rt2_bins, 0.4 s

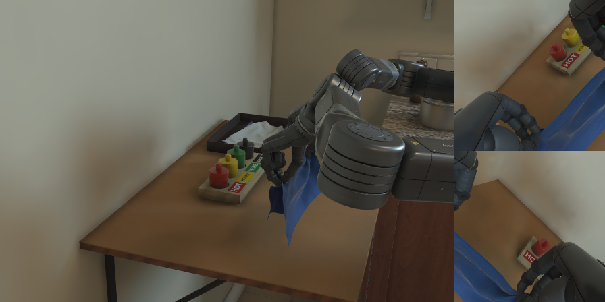R 471 -67 1063, 1 0 -100, 98 19 1, 0, tips 17 38 123, 24 51 125, 3 44 123, -10 43 56, -22 42 51. L 462 110 1063, 0 -1 -100, -98 21 0, 0, tips 17 -48 121, 24 -59 125, 5 -54 124, -10 -43 56, -22 -42 51. Base. Camera 167 1123 1531, 36 -86 -36, -92 -39 1

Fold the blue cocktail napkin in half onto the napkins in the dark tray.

0 128 127 128 129 129 128 255 128 128 128 128 128 128 128 128 128 128 128 128 128 128 128 129 127 128 128 128 128 255 128 128 128 128 128 128 128 128 128 128 128 128 128 128 128 151 56 128
